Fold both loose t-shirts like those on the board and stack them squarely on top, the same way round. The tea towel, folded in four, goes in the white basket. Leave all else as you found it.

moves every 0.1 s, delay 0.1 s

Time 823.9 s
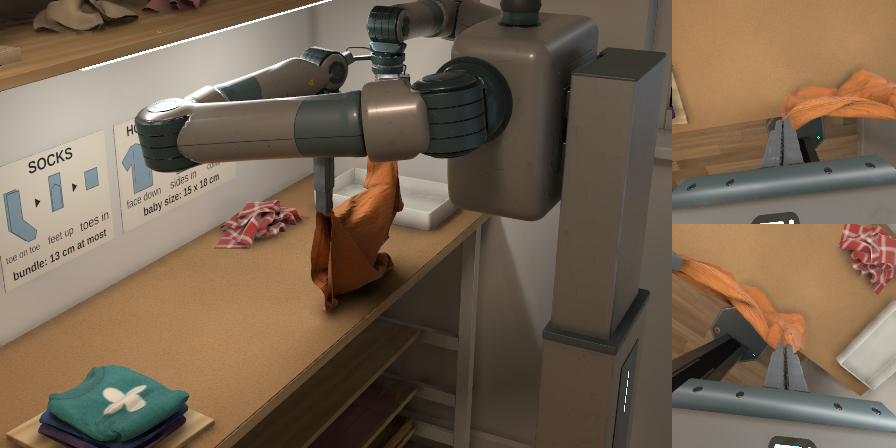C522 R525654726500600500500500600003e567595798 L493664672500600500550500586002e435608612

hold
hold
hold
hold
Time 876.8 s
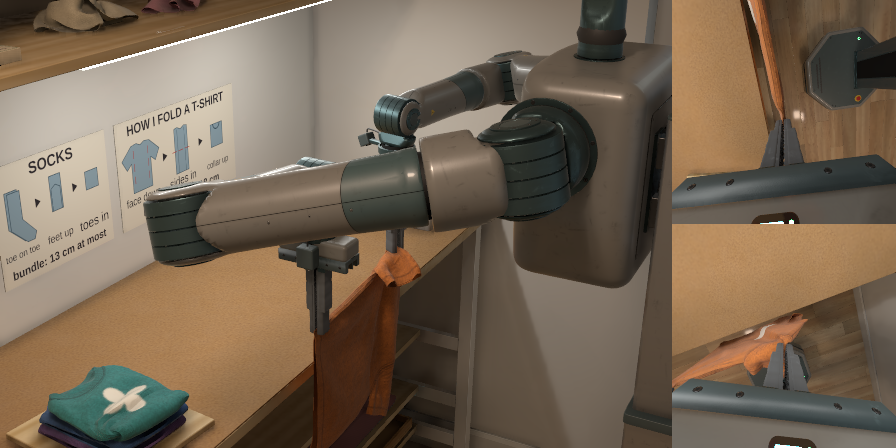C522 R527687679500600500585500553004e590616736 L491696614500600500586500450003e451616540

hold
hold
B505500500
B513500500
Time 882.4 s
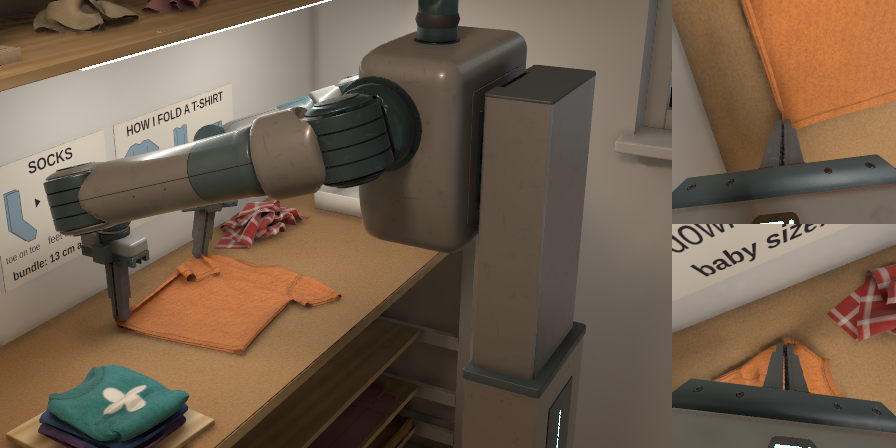C522 R422716740482598510584510553004e515630754 L393719671500600500586500450003e405626589

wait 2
R501494499500499500500 L501496499500499500500
R502488498500498499500e496492501 L502492498500498500500
R504483498500497498500 L504489498500496500500
R505482497500497498500 L505488497500496500500
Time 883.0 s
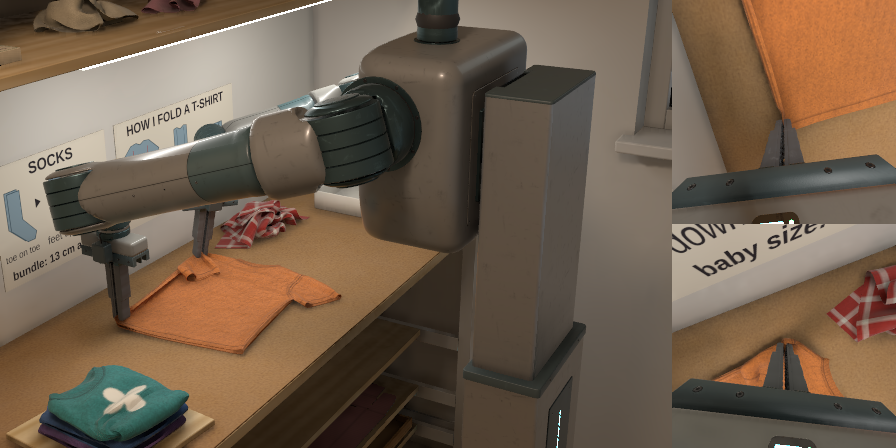C522 R423714740482598510583509554004e515627754 L393717671500600500587500451003e404625589

R507483496499497498500 L507489496500495501500
R509484495499497498500 L509489496500495502500
R513486494499496497500 L512490495501496504500
R517488493500496497500 L515491493503496506500
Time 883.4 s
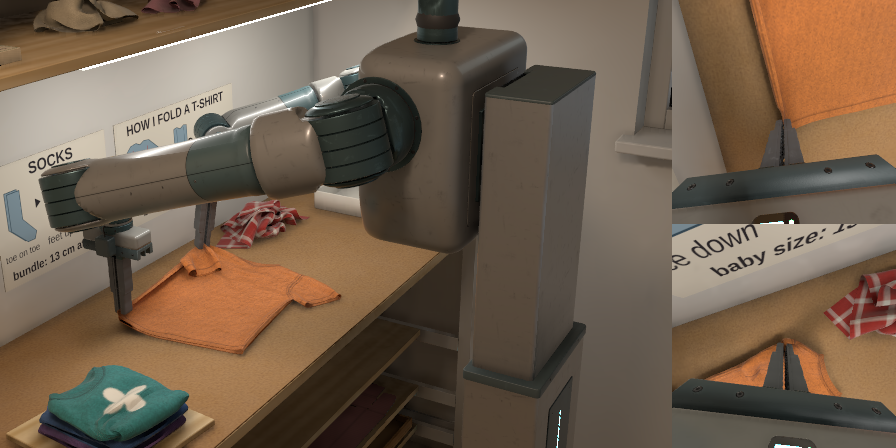C522 R425709739484598509582508557004e516624756 L396714670499600500590501456003e403623587

R522491490500496497500 L518493492504496509500e495493487
R524493489499496497500 L520495491504496510500e496495488
R525497489499497498500 L520497492504496510500
R524501490500497499500 L518500492504497510500
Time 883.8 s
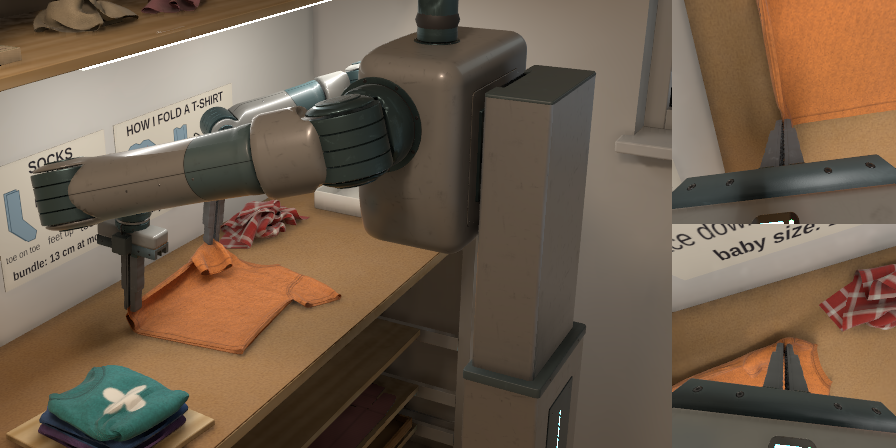C522 R432706736487599507579505561004e520623759 L401712667488599504591512460003e401621582

R524507490500497499500 L516504494505498510500
R523509491 L515506494505498510500
R520511491500498500500 L513508494504498510500
R518511492500498500500 L511507494504498509500
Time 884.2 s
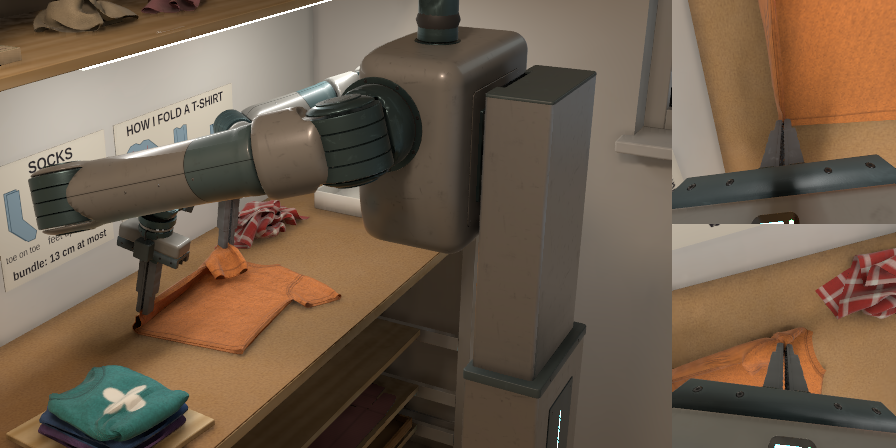C522 R440708733488599507577505564004e526625760 L407713666476597509590525464003e402624580

R516513493 L509508495503499508500
R515513494 L508508496503500507500
R513514494500499499500 L506508497502500507500
R511514495 L505507497502500506500
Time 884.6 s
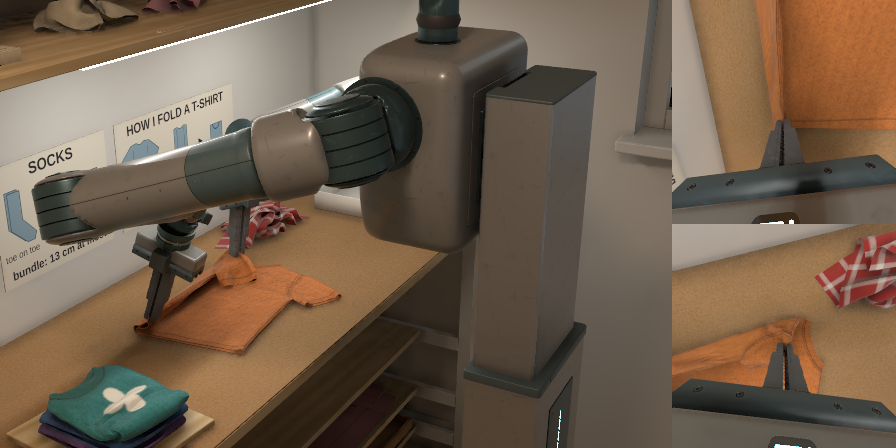C522 R444712731488599507576505565004e528626761 L410716664468594512588534466003e403627580

R509514496 L505507498502500505500
R507512497e501504499 L504506498502500504500
L503504499502500503500
R502503498
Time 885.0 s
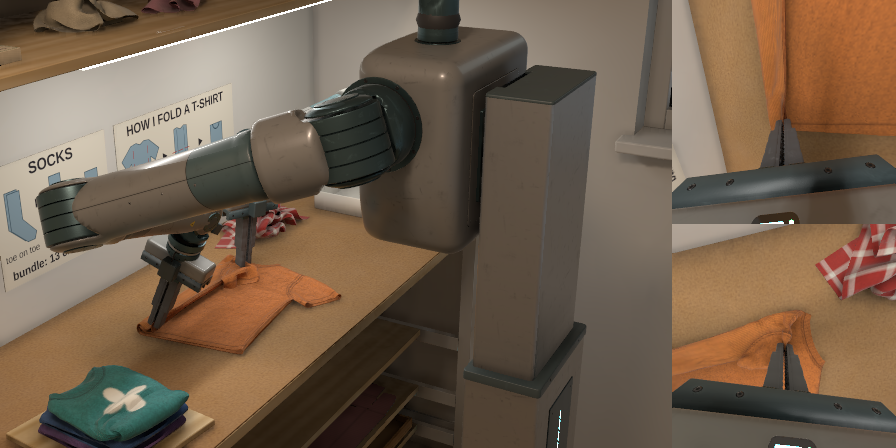C522 R448718730488599507576504565004e530629761 L411719664462591514585540467003e404630581

hold
L500499499
hold
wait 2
R501500499501499501500 L501501498501500502500
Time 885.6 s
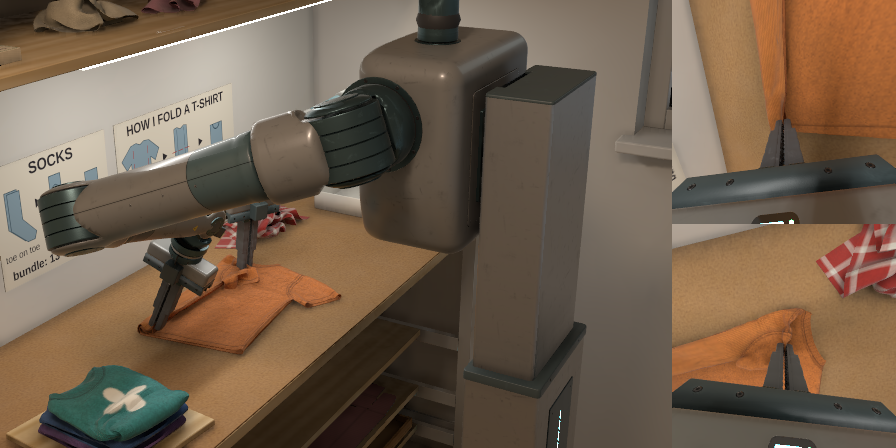C522 R448719729488599507576504565004e530629761 L411719664461591515585542467003e404631581

R502502499 L502502498501500503500
R503503499 L504504497501500504500
R503504498 L504503498501500504500
L503502498501500503500
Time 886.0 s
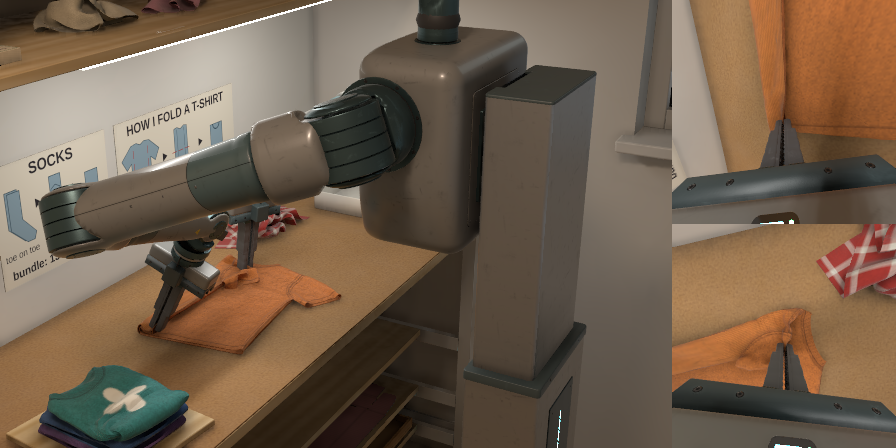C522 R448719729488599507575505566004e530629761 L412720663458589516583545468003e405632581

hold
hold
hold
hold
R500499499500500500508 L501500499500500500509
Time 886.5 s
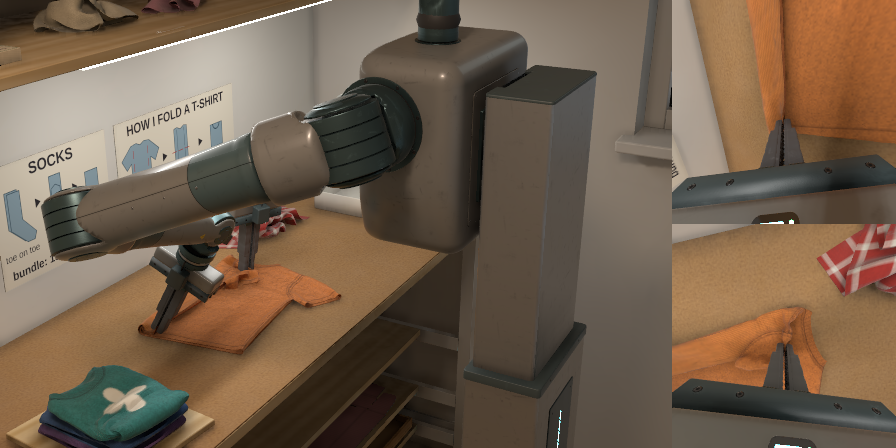C522 R449720729488599507575505566004e530630760 L412721663456588517582547468003e405633581

hold
hold
L500499499
R501498499500500500512 L500499499500500500512
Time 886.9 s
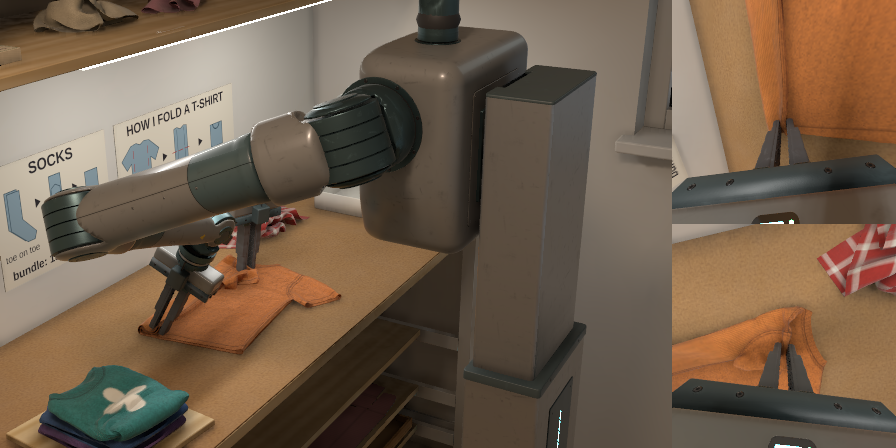C522 R449720729488599507575505566012e530630760 L412721663456588516582547468012e405633581

hold
R501499499500500500512 L502501498500500500513
hold
hold
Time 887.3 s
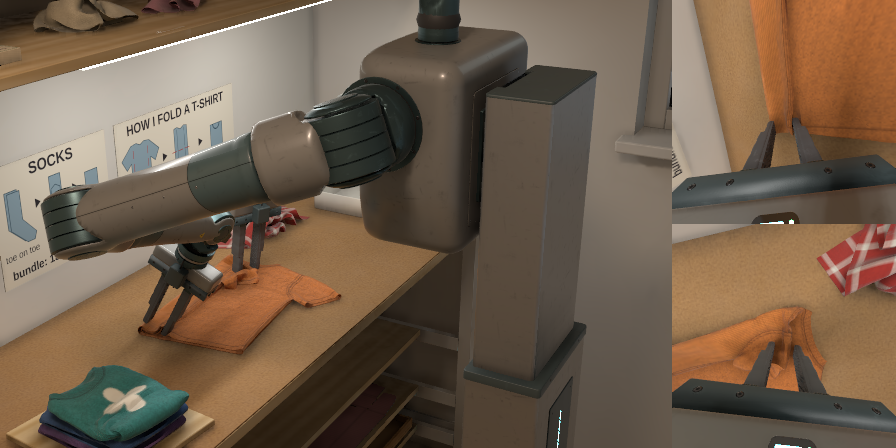C522 R449720729488599507575505566036e530630760 L412720664455588517582548468034e405632581

R500499499
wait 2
R501490499 L507497496499500497500
R501480499 L512490494499500495500
R502470498 L517480492498501493500
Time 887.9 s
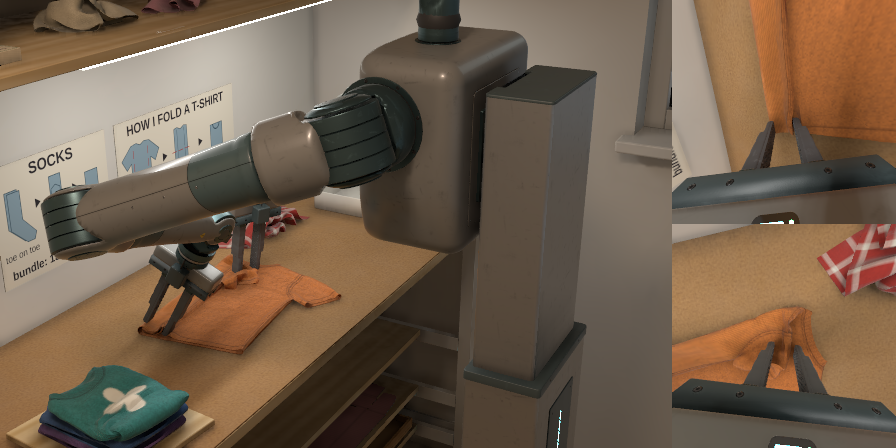C522 R449719729488599507575505566036e531629761 L413719663456588516583547468036e404632581

R504465497 L518472492498501493500
R506462496498500499500 L521467492496501491500
R509461494496500497503 L521464492495500489500e493475501
R512462492495500496500 L523463493495500488500e493473502
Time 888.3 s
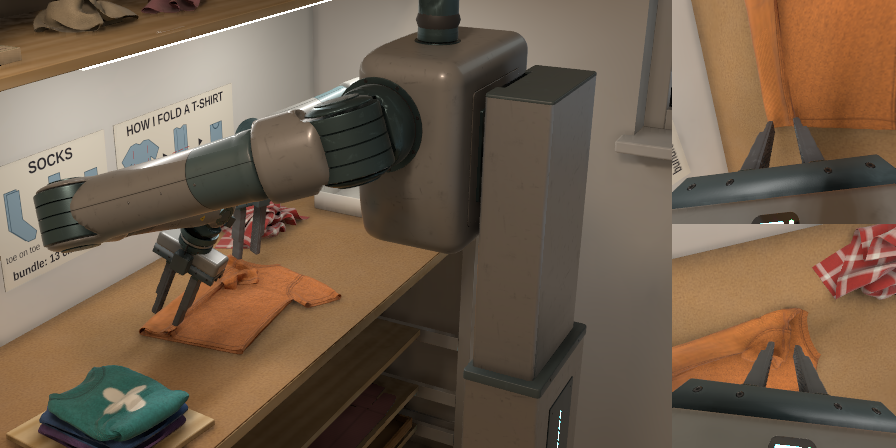C522 R450708728488599506575505566037e533623763 L419710661465593514586538466036e402626580

R514463491495500496500 L523462494495500487503
R517465490495500497500 L522464495495500488500
R518468490495500497500 L521465496495500488500
R518472490495500497500e507485505 L519468497496500490500
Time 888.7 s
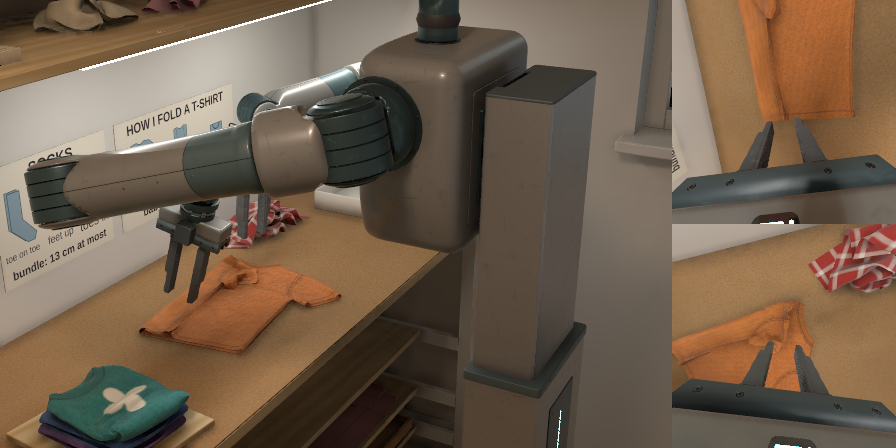C522 R455695726492600500575506566039e536617765 L426698659479597509590523464039e400617580

R515478491496500497500 L516473498497500491500
R511486494 L510482499
hold
hold
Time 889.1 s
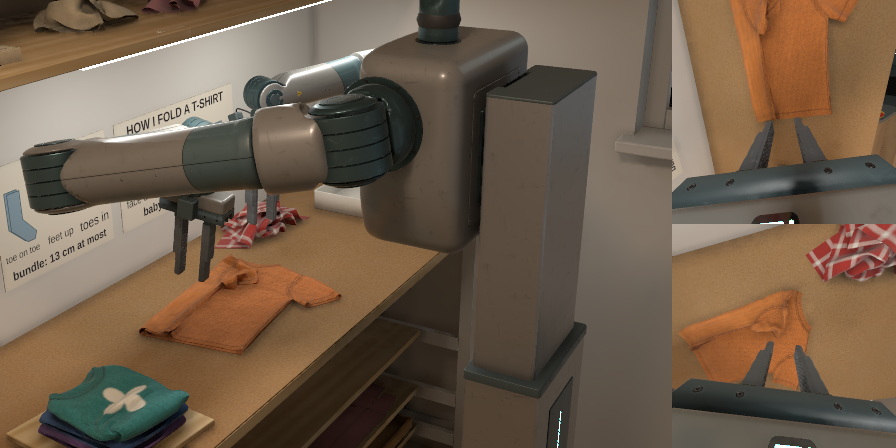C522 R459689723495600496575507565039e538614767 L431690659488599505592513464039e400614581

hold
R503499497500496500500 L503500497
R507499494501492500500 L505500496
R510499492502488500500 L508500495
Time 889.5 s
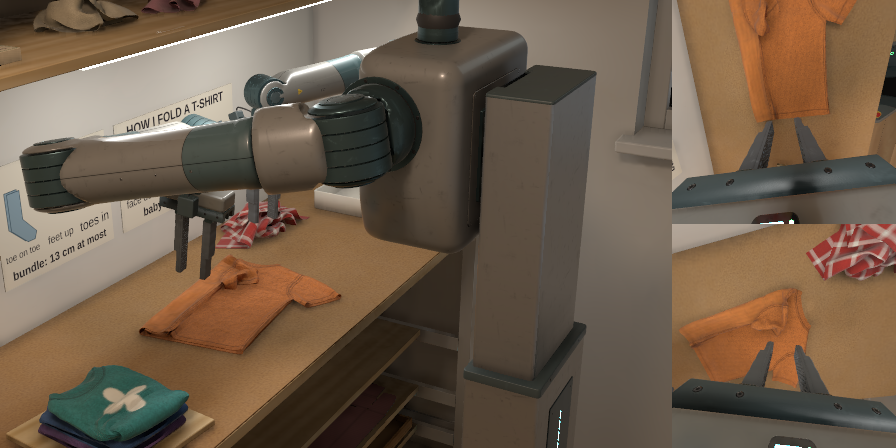C522 R460688723495600496573507568039e538614767 L432690658488599505592513464039e400614581

R512500491503486501500 L509500494
R513500490503485501500 L510501494
R514501490503483500500 L510502493499500500500
R515501489503482500500 L511503493
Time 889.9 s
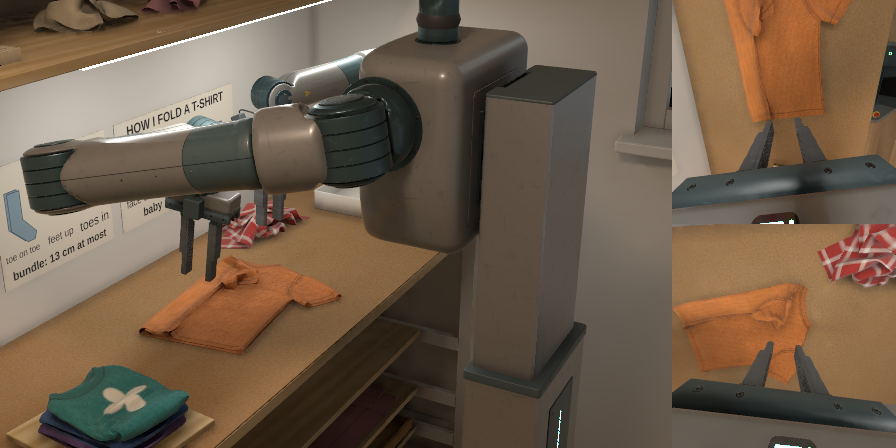C522 R465689720495600498560505580039e539614767 L435690657488599505592513464039e400615581

R516502488503480500500 L512504493
R518502487503479500500 L513505493
R519503486503478500500 L513506492
R519503486503478500500 L513507492
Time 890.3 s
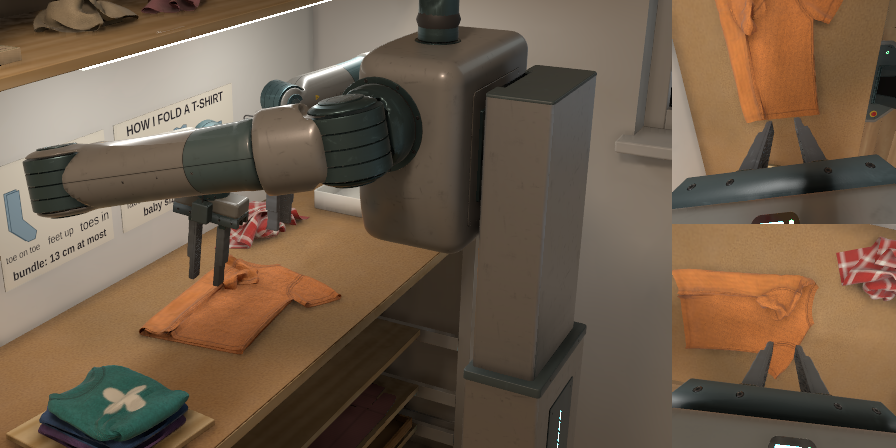C522 R469690717495600500542502591039e540614767 L438692655488599504592513464039e400616582

R520504486503478500500e503498501 L513508492
R520505486504478500500 L512509493
R521506485504477500500 L513510493
R521507485504477500500 L513510493
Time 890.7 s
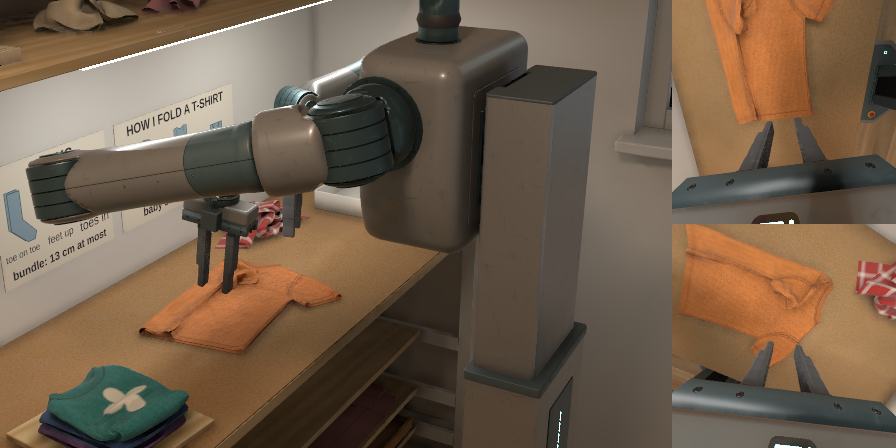C522 R477692712494600504513497599039e542614768 L443695653488599504592513464039e401620582

R521507485503477500500 L512510493500501501500
R521507485503477500500 L512511493
R520508485503478500500 L512512493
R519510486504479499500 L512512494
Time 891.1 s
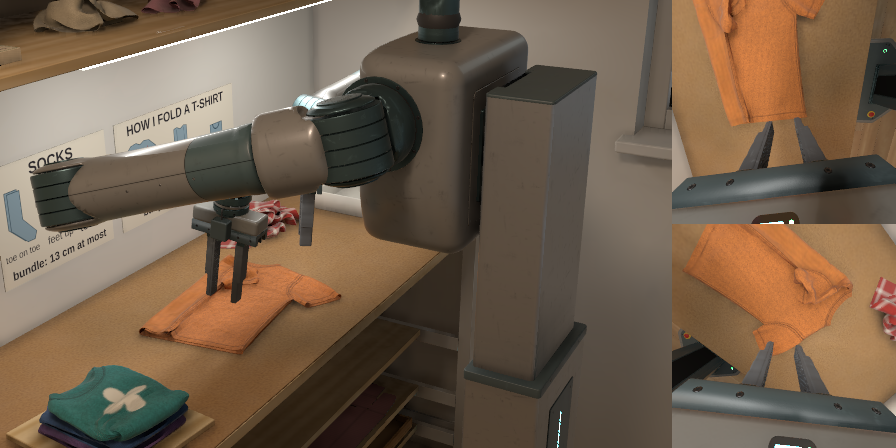C522 R484694707492600505486493599039e543616768 L447699651487599504592514463039e402623583

R519512486504480499500 L510513494
R518517486504480499500 L509514495
R518522487504481498500e494513496 L509516494
R517525488504483498500e493514495 L509517495
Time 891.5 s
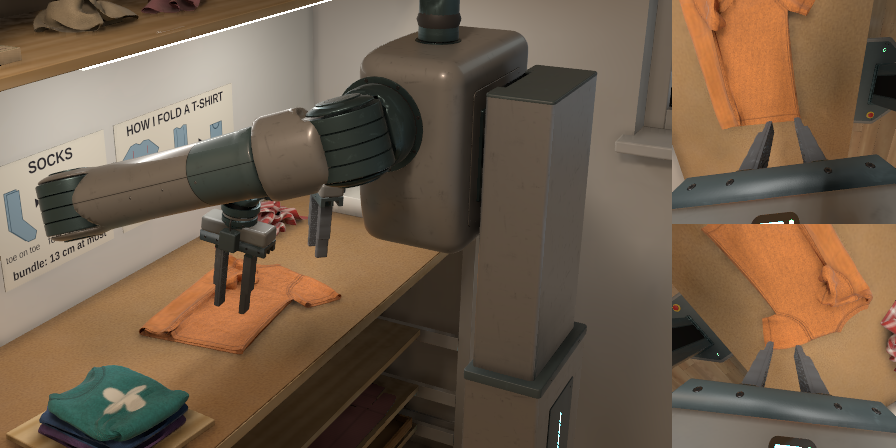C522 R490700703492599508463489592039e542620767 L450704649487599504592514463039e403627583

R516526489503485498500e495515495 L508517495
R514525489503487499500e496516495 L506516496
R512522491503488499500 L505514497
R509515493 L504509498
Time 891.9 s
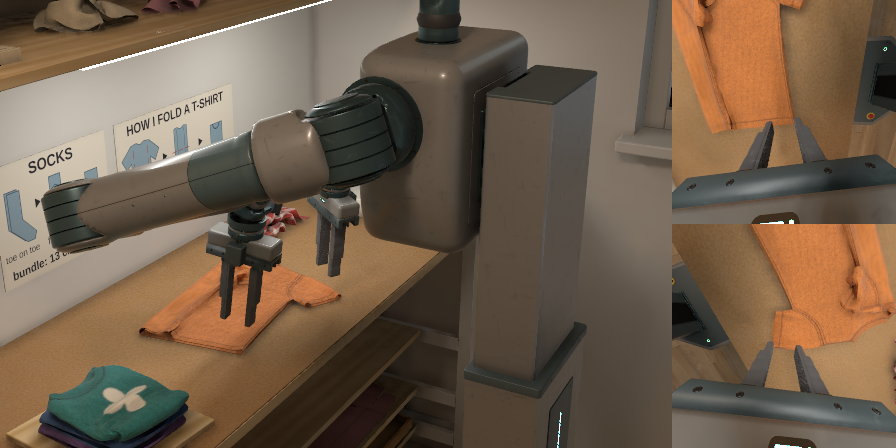C522 R495709700492599511448487584039e540625765 L453710648487599504592514463039e405631583

hold
R502501498500499500500
hold
R500499499
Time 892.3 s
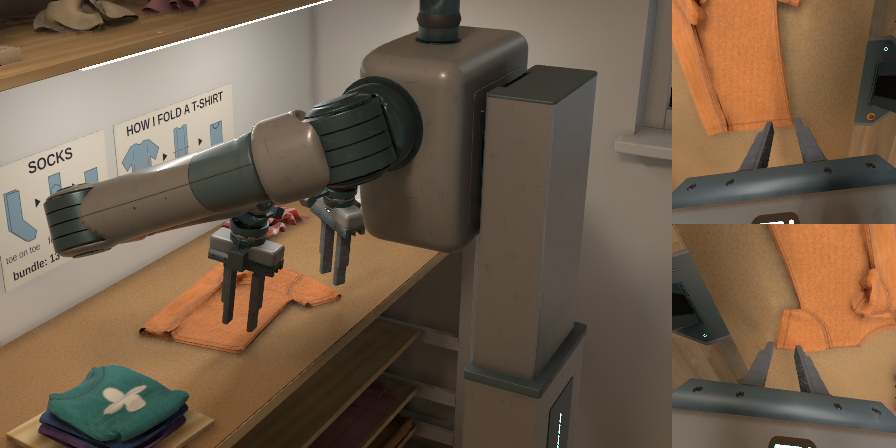C522 R496711699492599511445486582039e540626764 L453711648487599504592514463039e405632583

R500501499 L501500499
R500508500 L500508499501500500500
R501517500 L500517499e502507497
R502523501 L500524499
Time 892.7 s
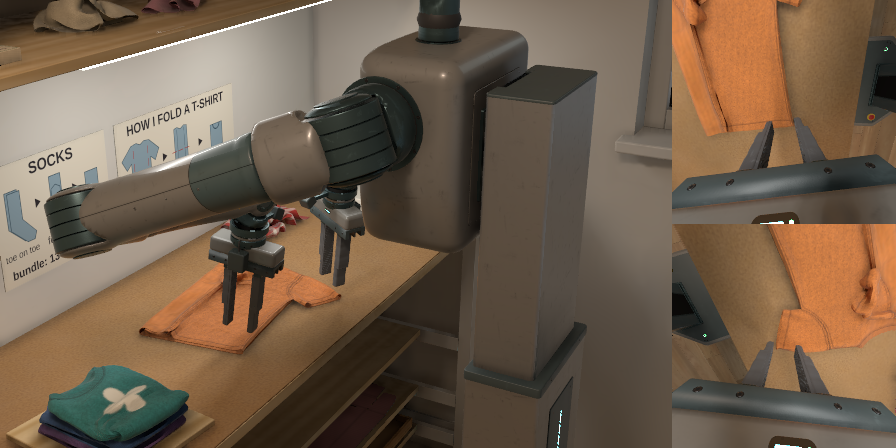C522 R496713699492599511445486582039e541628764 L453713648487599505592514463039e406634583

R502524501 L500524499501500500500
R502517501 L500517499
hold
hold
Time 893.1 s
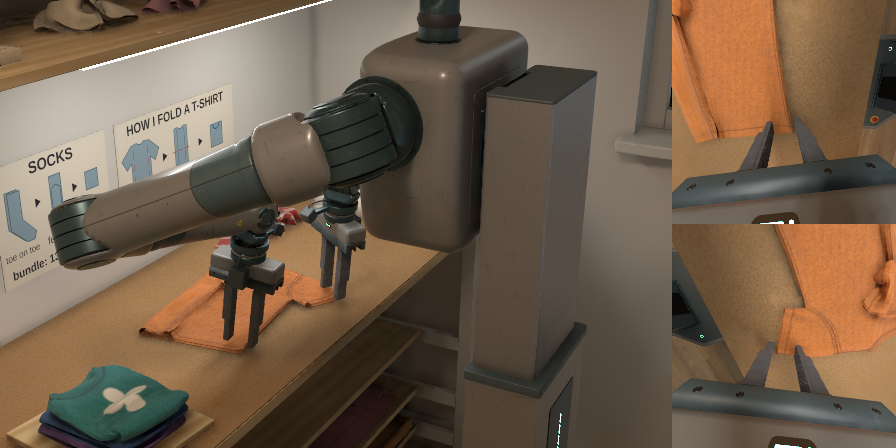C522 R496720700492599511445486582039e542631763 L453720648487599505592514463039e407637582

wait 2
R500500499 L501501499
R500501499 L501502499
R500502499 L500503499
R500502499 L500502499
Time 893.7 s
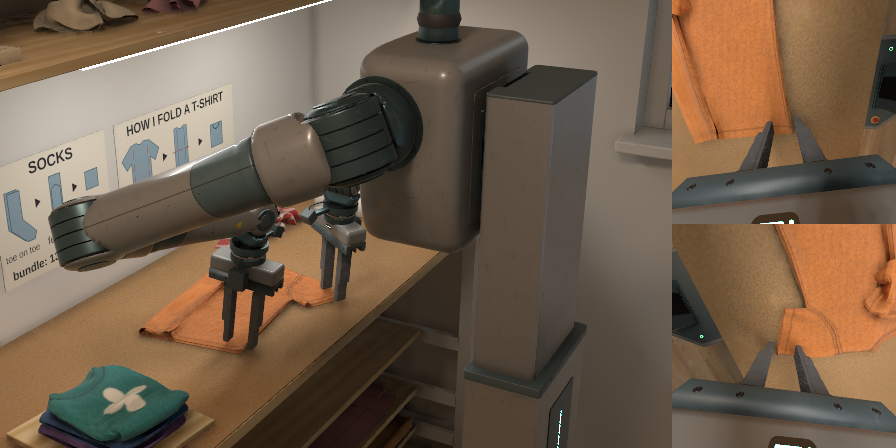C522 R496721700492599511445486582039e542631763 L453721648487599506592514463039e407637582

R500502500 L500502499
R500502500 L500503499
R500502500 L500503499
R500502499500500499497 L500503499500500500497
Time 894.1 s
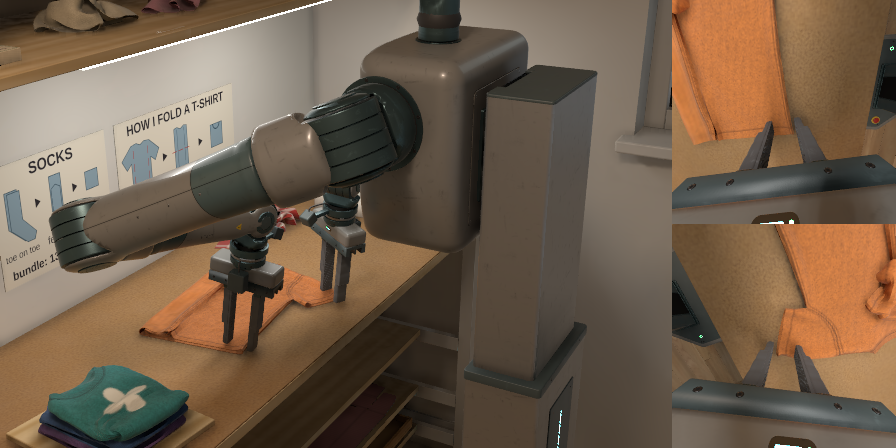C522 R496722700492599511445486582039e542632763 L453722648487599506592514463039e407638582

R500502499 L500502499
R500502499500500500494 L500503499500500500496
R500502499 L500503499
R501502499501500500495 L500503499500500500495
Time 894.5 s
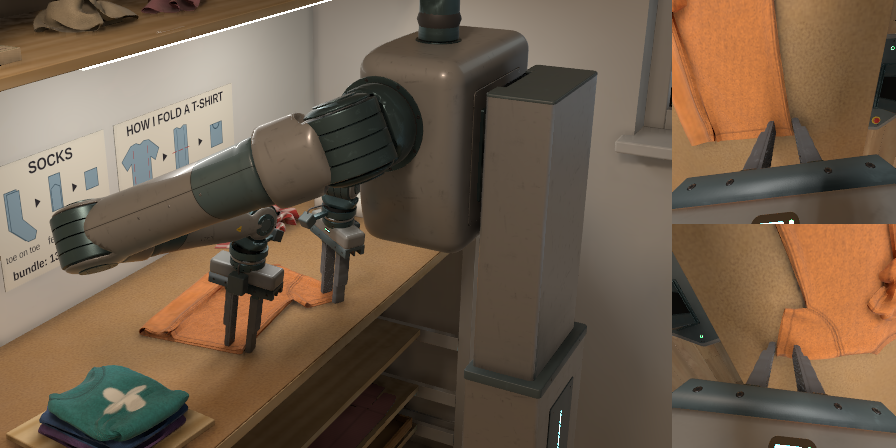C522 R496722700492599511445487582032e542632763 L453723648487599505592514463032e407638581

R501502499
R500502500500500500500
L499502499
R500502500500500500497 L499501499501500501496
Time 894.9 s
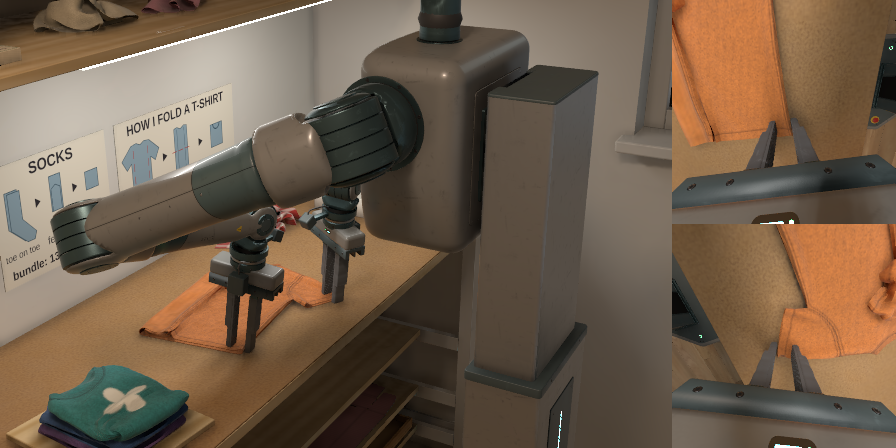C522 R496723700492599511445486582027e542632763 L453723648488599505592513463027e407638582

hold
R500501500501500500495 L498501500501500501496
L498502500
R500501500
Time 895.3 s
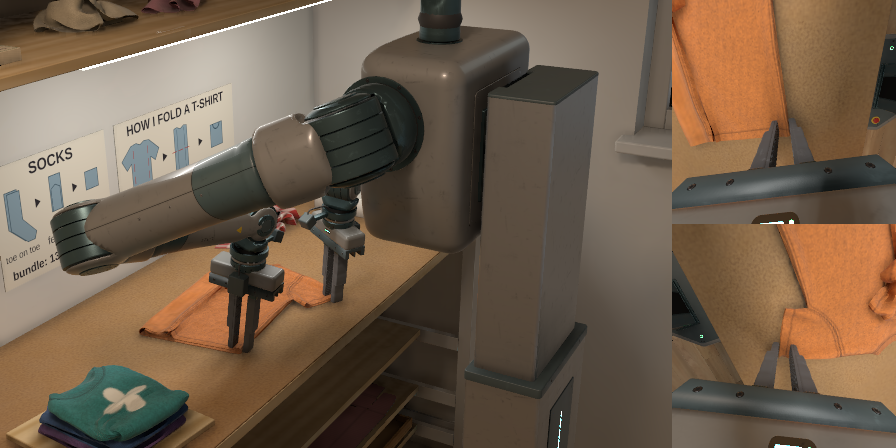C522 R496723700493599511445487582020e542632763 L453723648488599506592513463020e407639581

hold
R500501500500500500496 L499501500500500501495
hold
R500502500500500500496 L499501500500500500496
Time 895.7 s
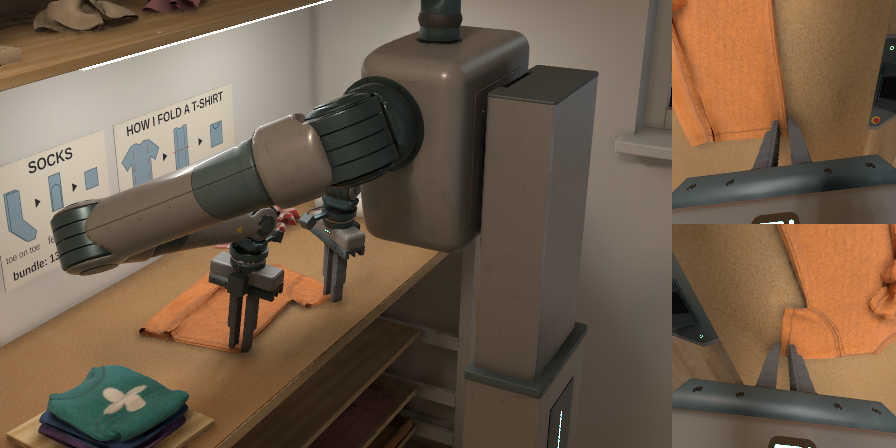C522 R496723700493599511445487582016e542632763 L453723648488599505592514463016e407639581

hold
R501501499 L500501499501500500500
L500502499
R501501499501500500494 L500502499501500501494
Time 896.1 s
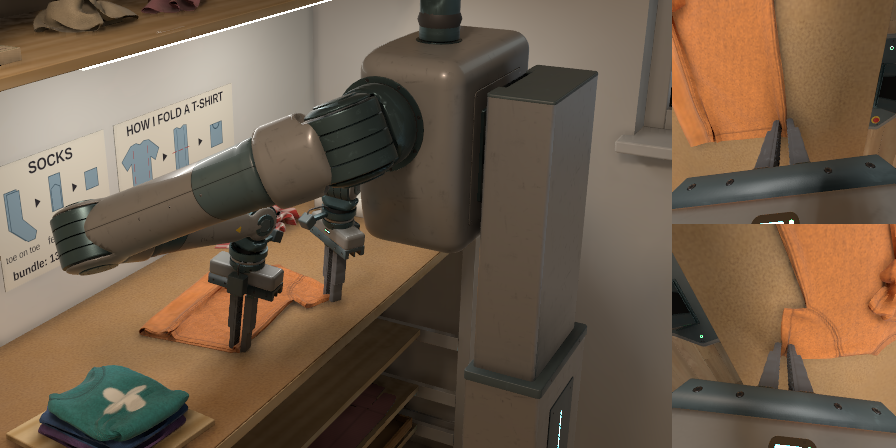C522 R496723700493599511445487582012e542632763 L453723648488599506592514463012e407639581

R501502499501500500494 L500502499500500500494
L501501499500500500500
R501501499 L501502499
hold
hold
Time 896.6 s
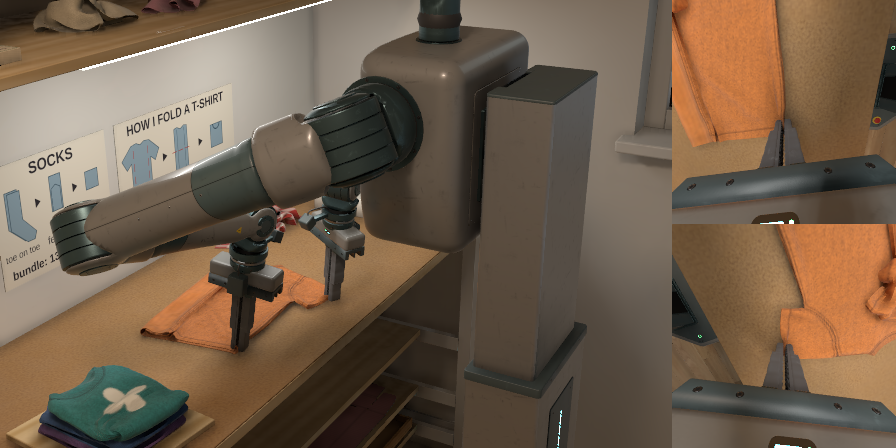C522 R496723700492599512445486582005e542633762 L453723648487599506592514463004e407639581

R501502499
hold
L501501499
R501501499
L500502499
hold
hold
R501502499 L501501499
hold
L501502499
hold
R501501499
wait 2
R501502499
hold
L501501499
R501501499
L500502499
hold
R501502499
hold
L501501499
R501501499
L501502499
R501502499
hold
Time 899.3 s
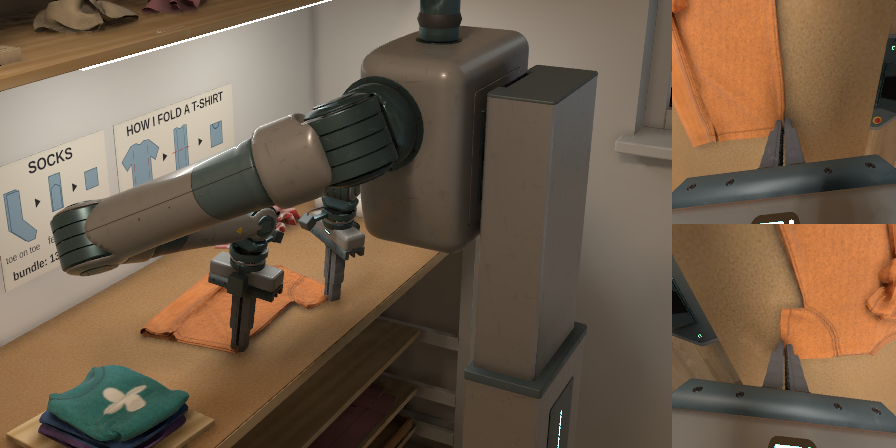C522 R496723700493599512445486582005e542633762 L453723648487599506592514463004e407639581

hold
R501501499
hold
hold
R501502499
hold
hold
hold
R501501499
hold
hold
R501502499
hold
hold
hold
R501501499
hold
hold
R501502499
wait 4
R500495500499499500500 L500499499500500499500
R499489501498497500500 L500497499
R497483502498495499500 L499495499499500498500
R495479502498493499500 L499493500499500498500
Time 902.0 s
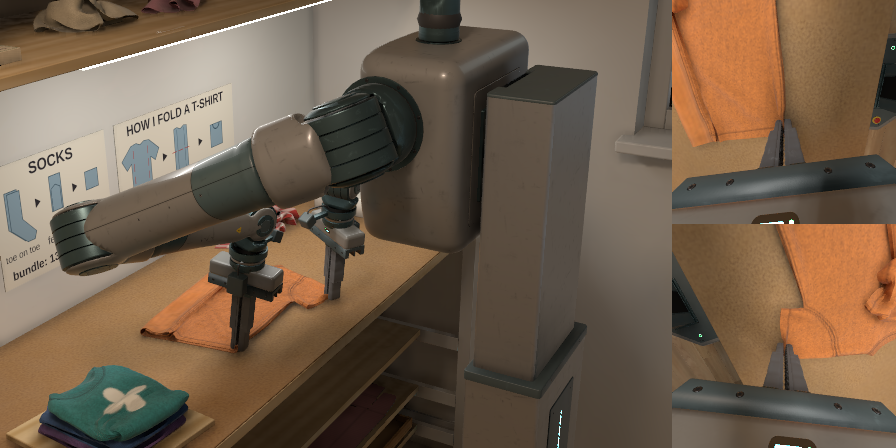C522 R496721701492599511443487581004e543631763 L452723648488599506592514463004e407638581

R493477502498492499500 L498492500499500497500
R493477503497492498500 L498491500499500497500
R491477504497491498500 L497491500499500497500
R490477505497491498500 L497491501499500497500
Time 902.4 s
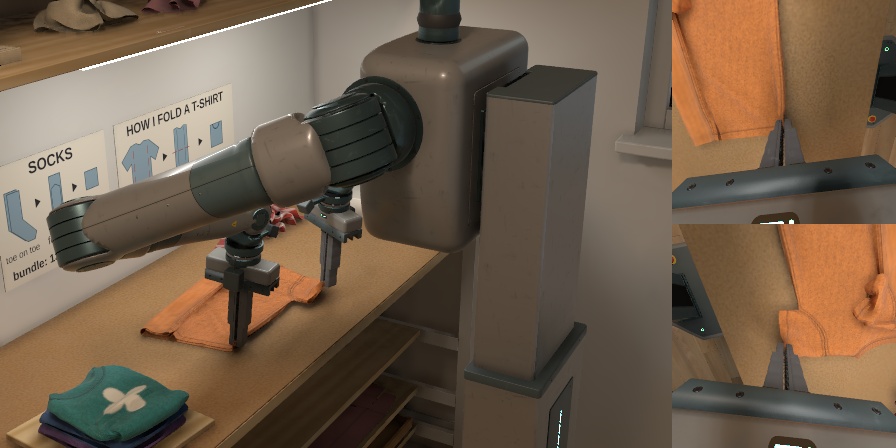C522 R494715702493599508437489577004e543626765 L452721648490599504592510462004e406637581

R488479505497490498500 L496492501499500497500
R486480506498489497500 L496493501498500496500
R482481508498488497500e490478503 L495493501498500495500
R479481508498487496500 L494493501497500494500
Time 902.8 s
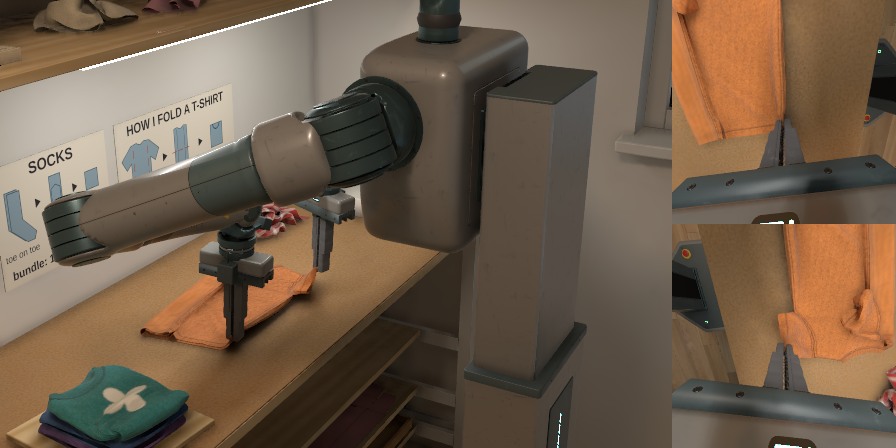C522 R489707704496600503427494568004e542617767 L450718649495600502592506462004e405634580

R476482510498487496500 L492493502497500494500
R473482510497487496500 L491493503498500494500
R471484511497486496500 L491493503498500494500
R470486511497486496500 L491494503498500493500
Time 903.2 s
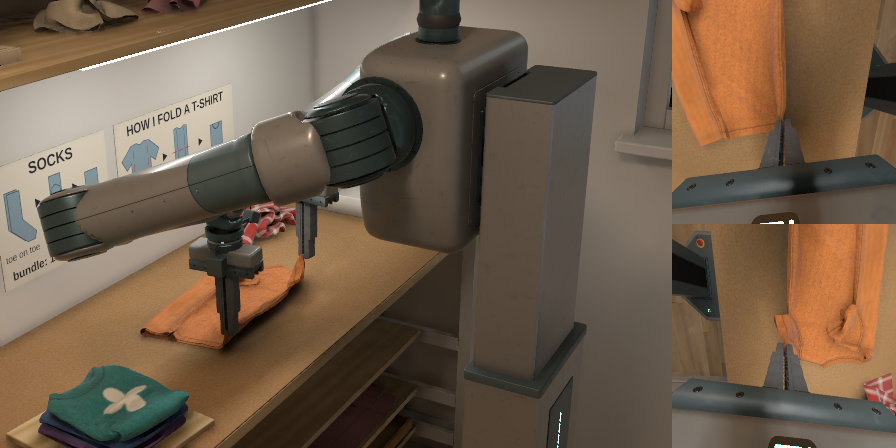C522 R481701708500600500417500556004e537611767 L447715650502600499593498462004e404631579

R470491511498485496500 L491495502497500493500
R470494511498486496500 L491497503497500493500
R471499511498485495500 L492498503497500493500
R471502512498485495500e471496490 L492500503498500493500
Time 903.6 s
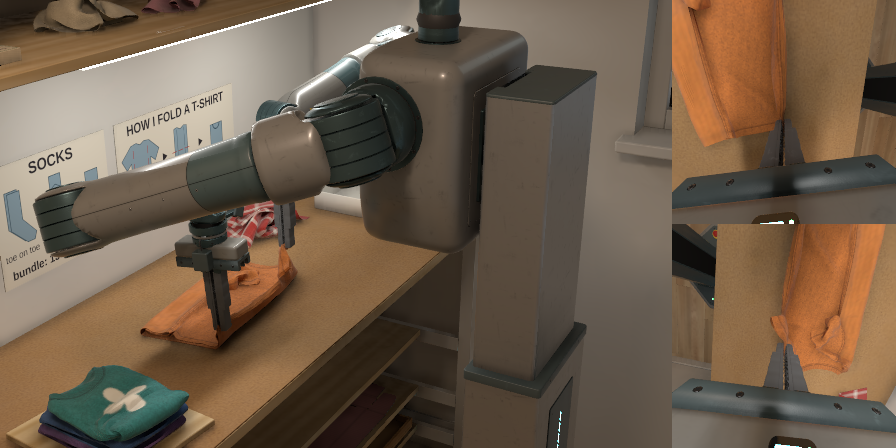C522 R470698712505600497409506541004e529608765 L444714651510599496592489463004e403630578

R471506512498485494500 L493500502498500493500
R471509512498485494500 L493501502498500493500
R472511510498485494500 L493501502497500493500
R474512509498485495500 L493502502497500493500
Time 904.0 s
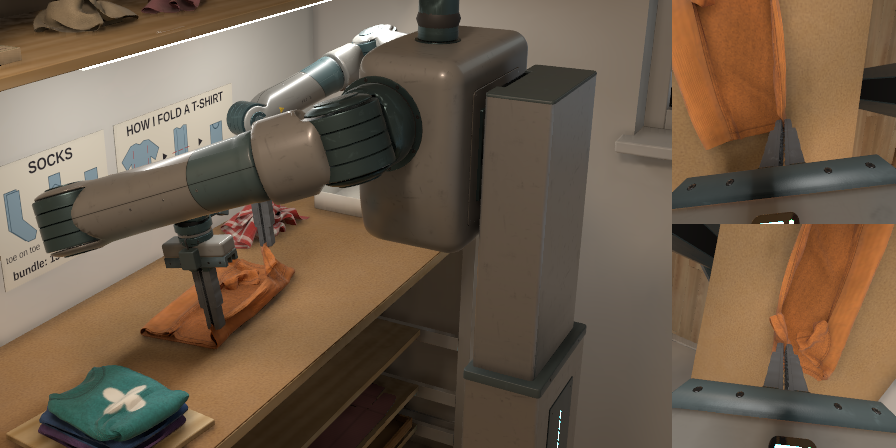C522 R460700716514599496404514523004e519608761 L441714653519598493591480463004e403630578

R476512509498486495500 L493502502497500494500
R478512508498487494500 L494502502498500494500
R480513507499488493500 L495503502498500493500
R483514506500489493500 L495504502497500493500
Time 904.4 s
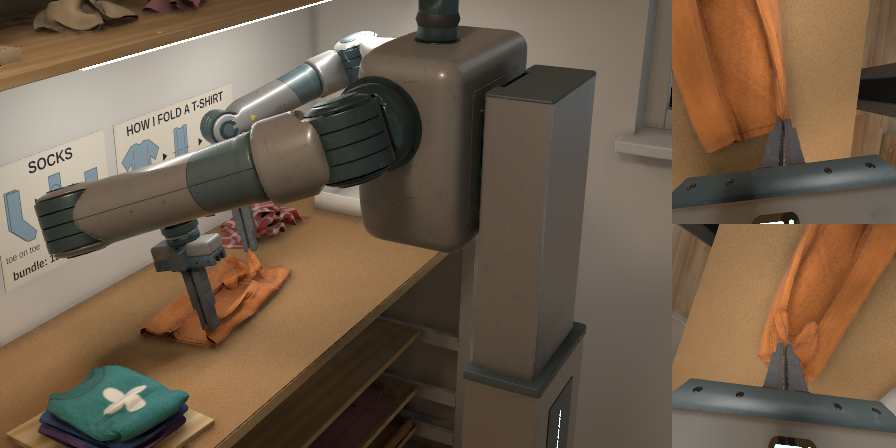C522 R451705720521598496403522507004e509611755 L439715654526596490589472464004e404631580

R485516505501490493500 L495505501497500493500
R486517505501491493500 L495506501497500494500
R487517504501492493500 L496506501498500494500
R489516504501492494500 L497506501498500494500
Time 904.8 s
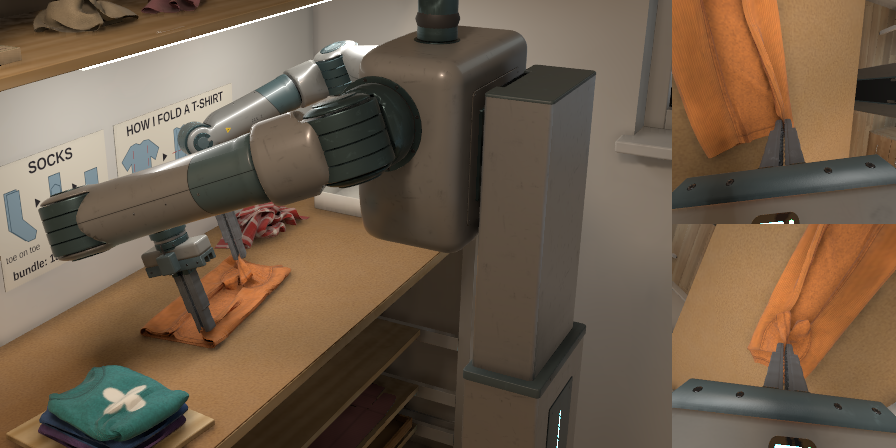C522 R446711722530595499405530495004e499615748 L437717654534593486586463465004e405633582

R490515503501493495500 L498506500498500495500
R492513502501494496500 L498505500498500496500
R495508501501496497500 L499503500
hold
